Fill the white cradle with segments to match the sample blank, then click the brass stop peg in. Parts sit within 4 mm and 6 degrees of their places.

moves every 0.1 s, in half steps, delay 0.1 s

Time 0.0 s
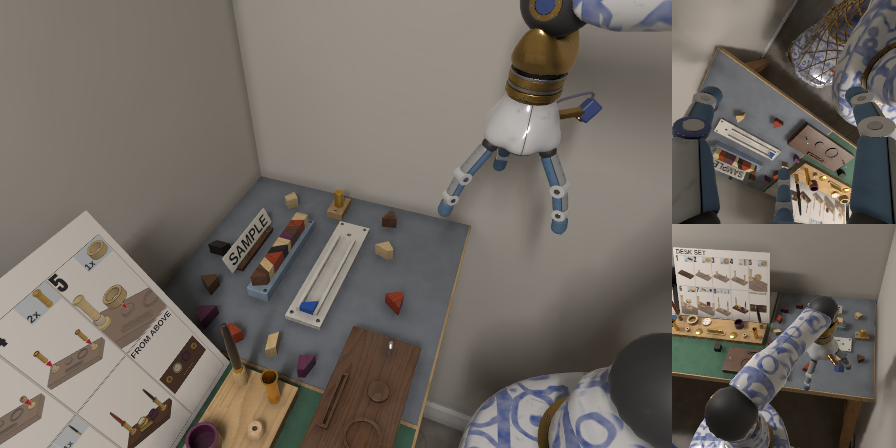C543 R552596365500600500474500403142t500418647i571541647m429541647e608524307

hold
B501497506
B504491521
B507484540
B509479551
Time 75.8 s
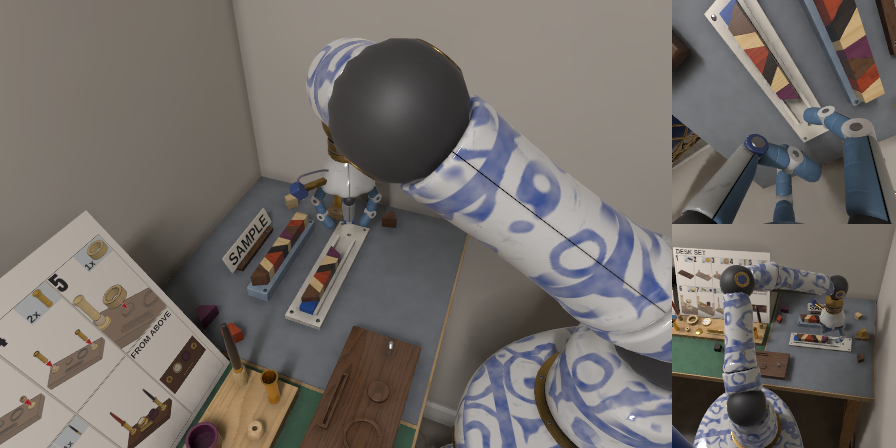C543 R504631393501600494477506597048t500528602i530517647m470517647e509536322

R554496553492394494500e523494563
R553500552493394493500e522496556
R553500552493396493500e521498549
R556502555495402491500
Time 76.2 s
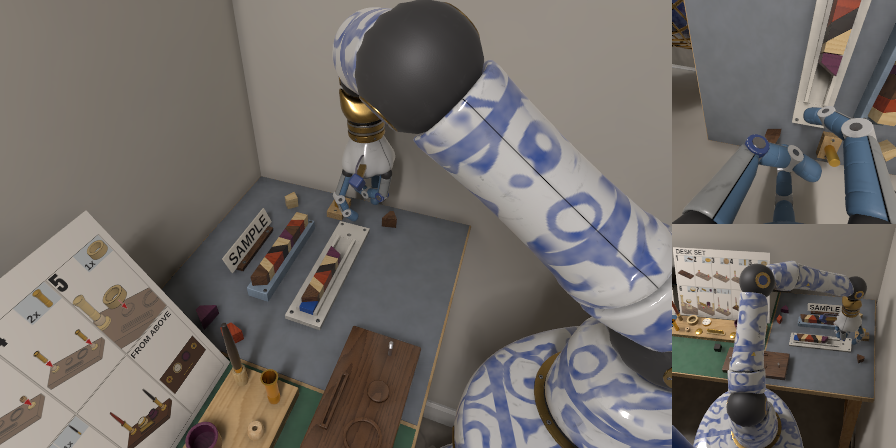C543 R515630404511599493417514555049t500528602i530517647m470517647e514535334

R559508555498412491500
R550518546500446494500
R537524534500478497500
R519518518
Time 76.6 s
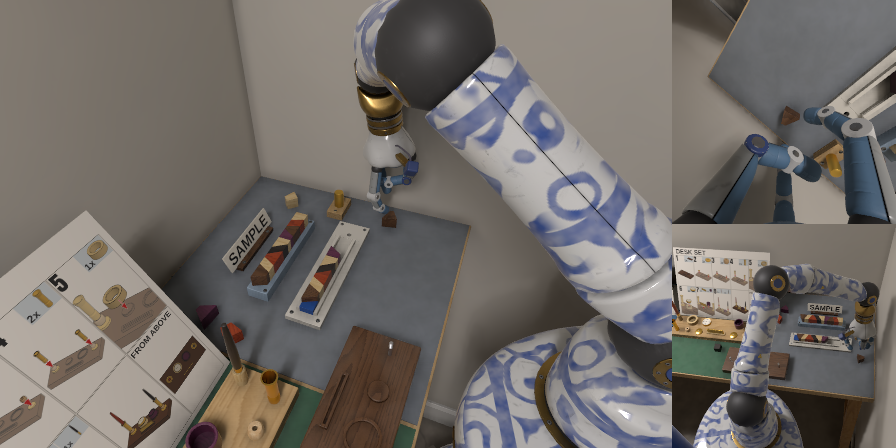C543 R525633413517598497403518516048t500528602i530517647m470517647e517535340

R505508506
hold
hold
R499512501500502500500
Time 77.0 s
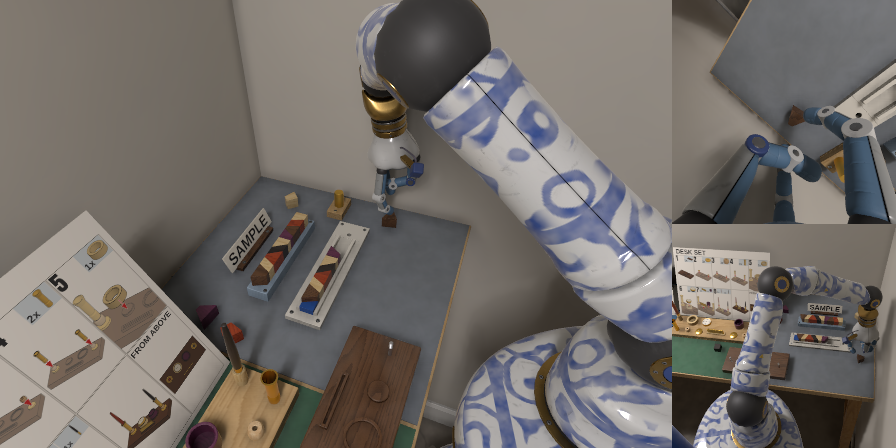C543 R526635414518598497403518516049t500528602i530517647m470517647e517537343

R499522501
R500528503500502500500
R500526503
R499516501501502501500
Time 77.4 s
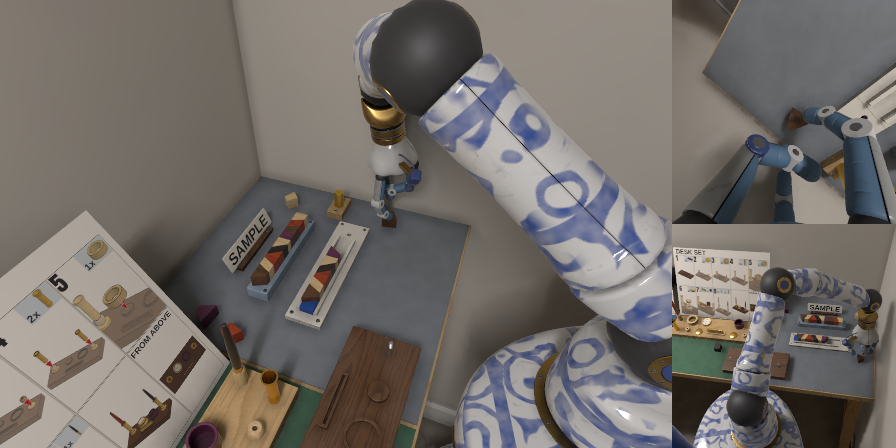C543 R526639415518598497403518517048t500528602i530517647m470517647e517539344

hold
hold
hold
hold
R501504499
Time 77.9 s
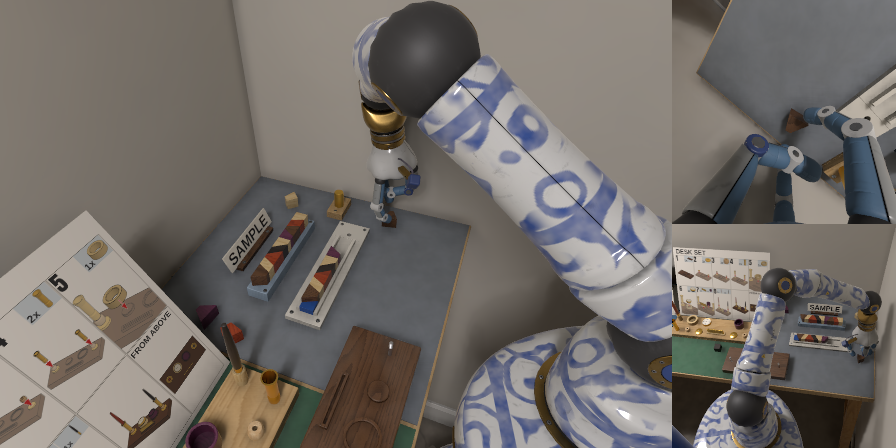C543 R526641415517598497403517518049t500528602i530517647m470517647e516539345

R501510499
R500512500
R500512500
R500512500
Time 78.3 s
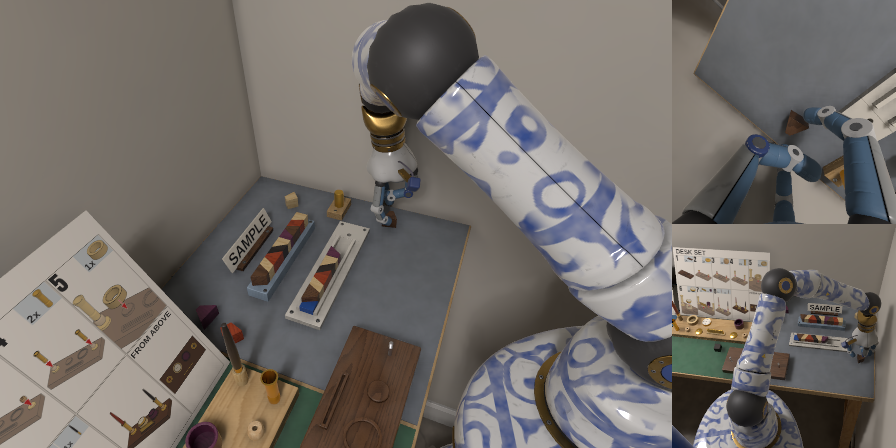C543 R526642414517598497403517518048t500528602i530517647m470517647e516540345

R500512500e493510501
R500510500
R500510500
R500512500
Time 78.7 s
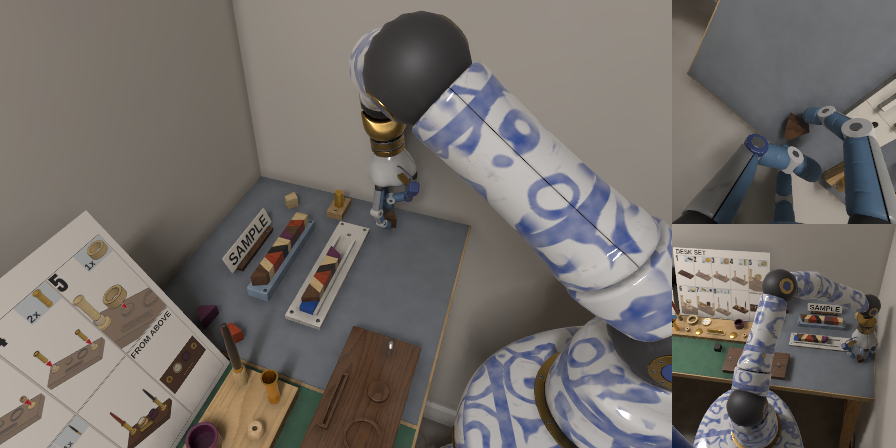C543 R526645415517598497403517518048t500528602i530517647m470517647e515542346

R500508500
R500504500
hold
hold
Ri497498500m503498500
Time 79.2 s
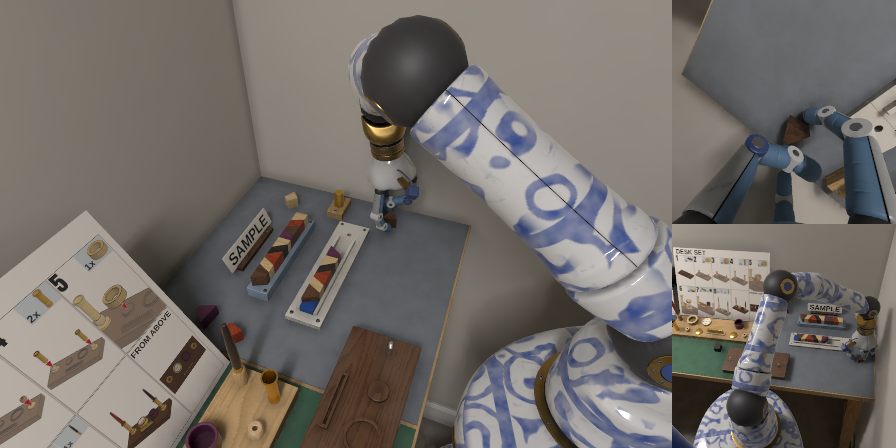C543 R526647415517598497403517518048t500528602i529517647m471517647e515543347

Ri489494500m511493500
Ri489494500
hold
Rm504498500
hold
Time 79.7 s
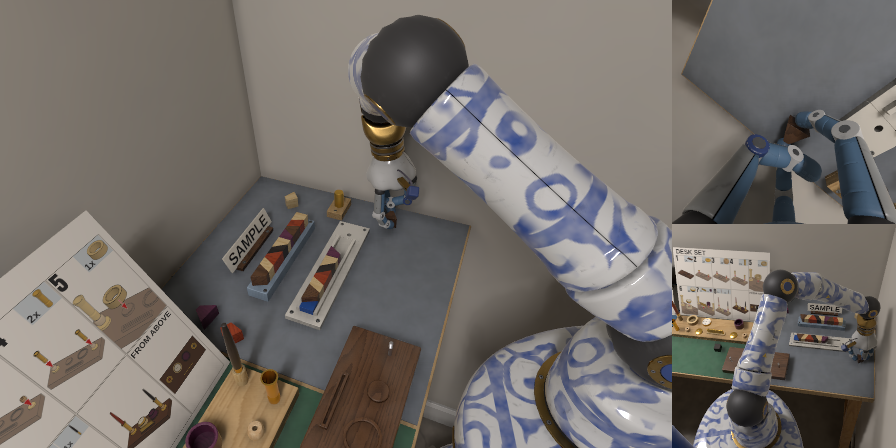C543 R526647415517598497403517518033t500528602i519511647m481511647e515543346

Ri498499500m502500500
Rm503499499
Ri497499499m504499498
Ri496499499m505499498
hold
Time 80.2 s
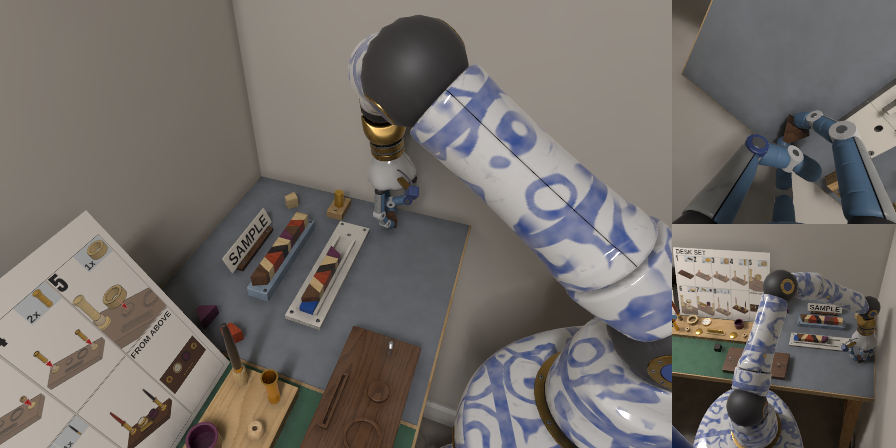C543 R526647415517598497403517518031t500528602i519510647m482510646e515543346

Ri495499498
R500494500
R499474499
R496450496500494500500
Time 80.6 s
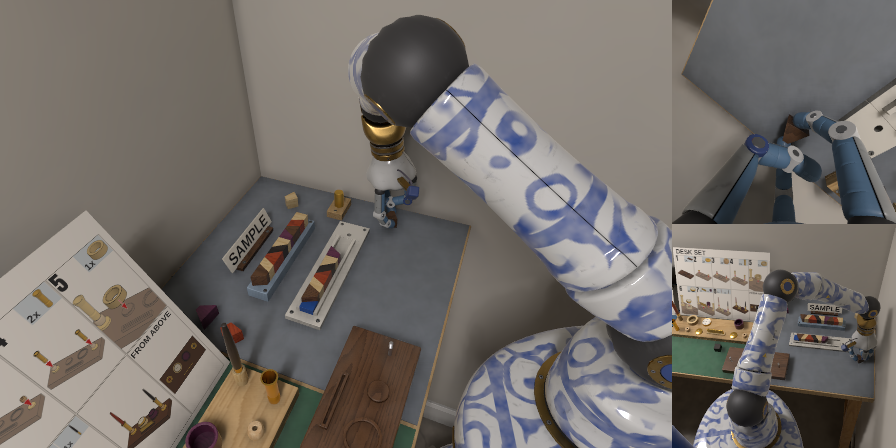C543 R526646415517598497403517518031t500528602i518510647m482510646e515543346

R482430487500466500500
R467422476499434499500e519442447
R449436463499410499500e521442437
R435458453500400500500e522448439
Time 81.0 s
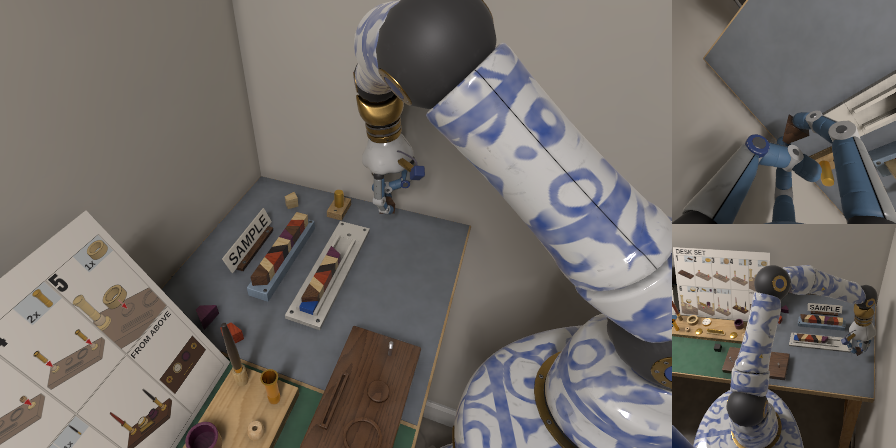C543 R521631411517598503402517486031t500528602i518510647m482510646e519531336

R429484449501398499500
R429500449501400499500
R429522449500406500500
R434540455500418500500
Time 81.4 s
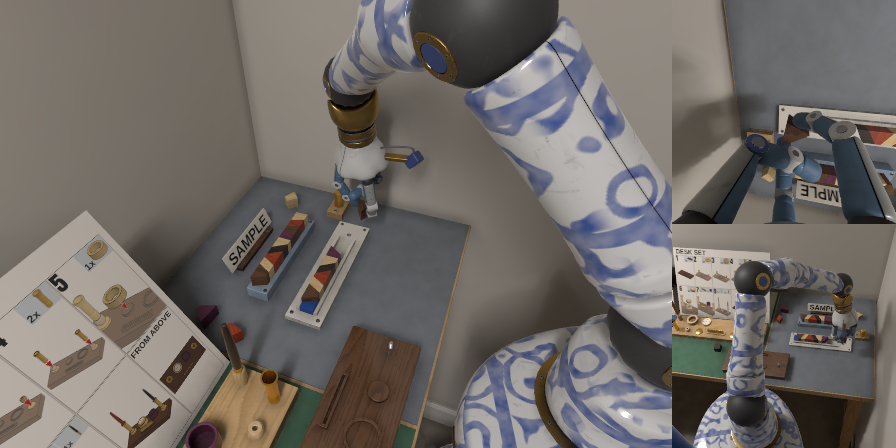C543 R506629401511598514436518425031t500528602i518510647m482510646e524523328

R456552470500448500500
R478550485
R496532496
R500512500
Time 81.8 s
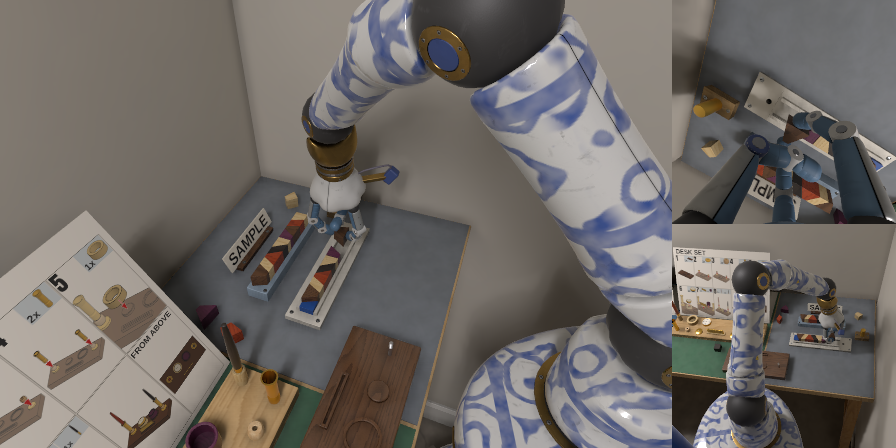C543 R498639396507598516463518409031t500528602i518510647m482510646e521525329

R500500500
hold
hold
hold
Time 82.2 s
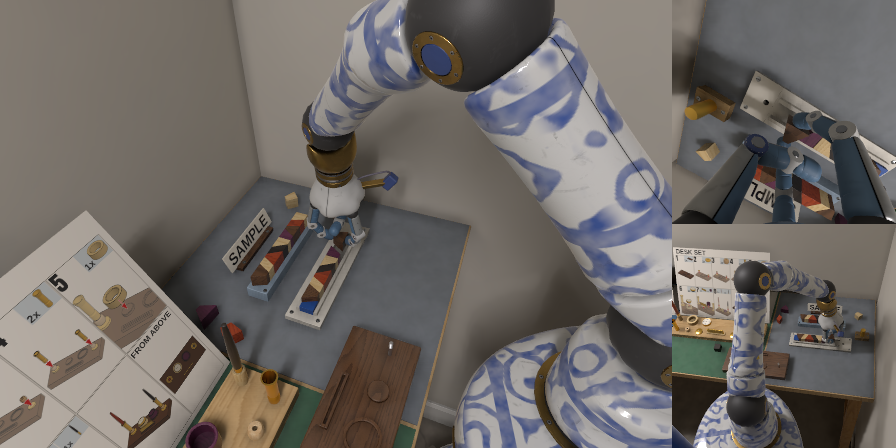C543 R498640396507598516462518409031t500528602i518510647m482510646e521525329

R501502499
R500504494
R499508493500502500500
R499508493
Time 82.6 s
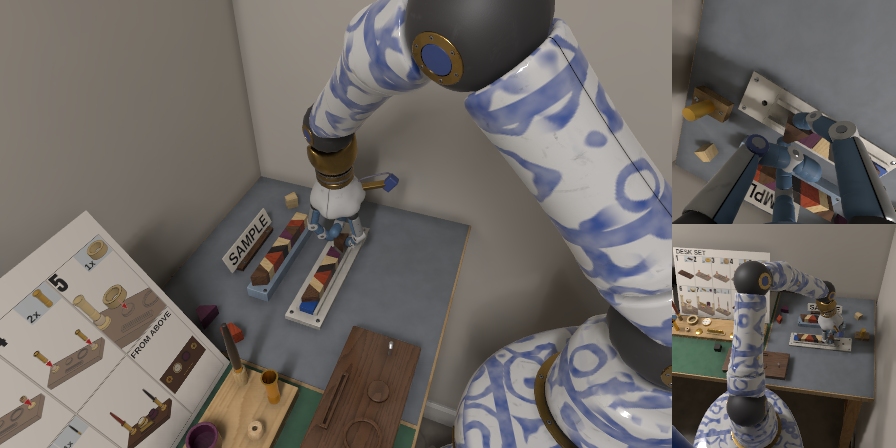C543 R498640395507598516462518409031t500528602i518510647m482510646e521526329

R499510496
R499508496
R499510499
R499510499
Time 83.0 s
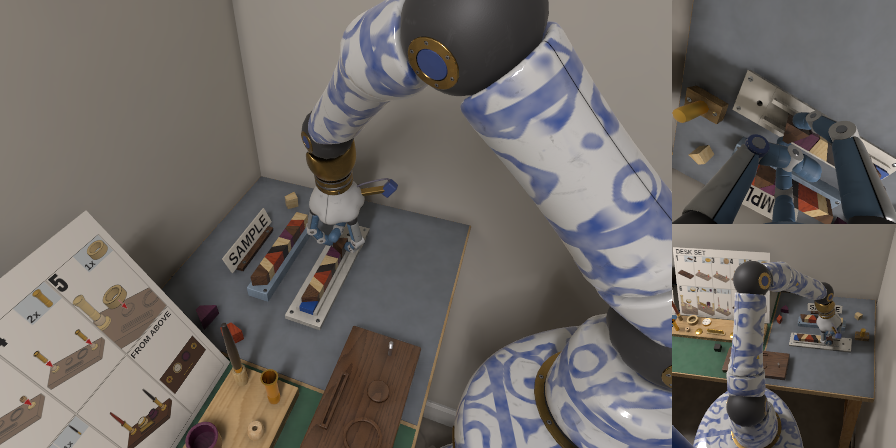C543 R498642394507598516461518410031t500528602i518510647m482510646e521526329

R500508500
R501506499
hold
R500502497
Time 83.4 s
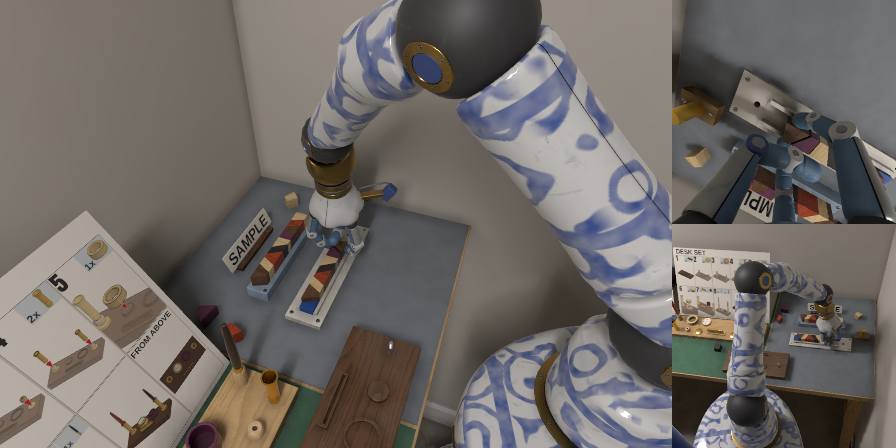C543 R498644394507598516461518410031t500528602i518510646m482510646e520527329

hold
hold
R499498499
Re495504494
